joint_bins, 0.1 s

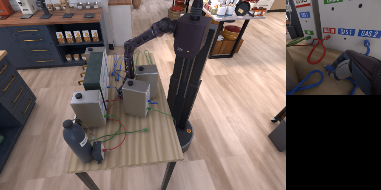R joints 28 58 -110 68 -65 -47 -140, 358 -383 871, 48 44 -76, 71 -71 4, 1, tips 15 31 104, 13 53 106, 5 37 59, -8 34 53, -18 33 48. Torso joints 912. Base. Camera 1024 262 1830, -59 -38 -71, -54 84 0

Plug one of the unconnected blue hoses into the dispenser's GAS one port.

131 134 129 138 131 128 121 0 128 128 128 128 128 128 128 128 127 128 128 128 128 128 128 128 128 128 128
